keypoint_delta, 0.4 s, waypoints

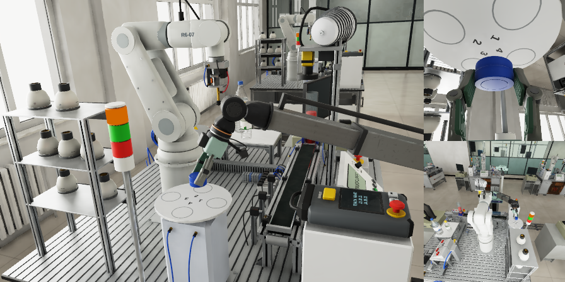R -66 432 932, -49 87 -9, 18 0 -98, 50. Base. Camera 839, -2 33 94, 100 6 0

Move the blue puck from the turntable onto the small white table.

R610496524506499501492499519 B500500500
